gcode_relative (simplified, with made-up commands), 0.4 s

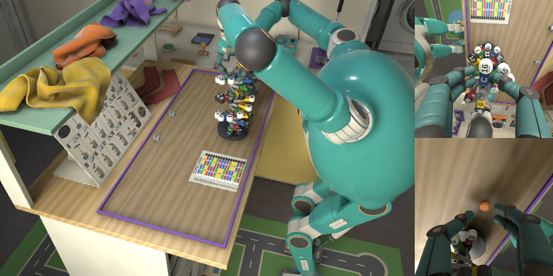R 418 -163 67, 0 0 -100, -89 -45 0, 35, tips 0 -26 146, 12 25 147, -12 25 147. L 419 21 290, -8 -11 -99, 100 0 -8, 28, tips 0 23 145, 12 -22 146, -12 -21 146. Base. Camera 185 1049 930, 23 -72 -66, -95 -30 0

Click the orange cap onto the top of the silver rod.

T1 G91 G1 X-0.1 Y0.4 Z-33.0 A0.0 B0.0 C0.0 S31.9
T1 M100 (thumb) 0.0 2.4 0.0
T1 M100 (index) 0.0 -2.1 0.1
T1 M100 (middle) 0.0 -2.1 0.0
T2 G91 G1 X-15.8 Y-20.5 Z18.4 A-5.5 B-4.0 C-2.3 S28.6
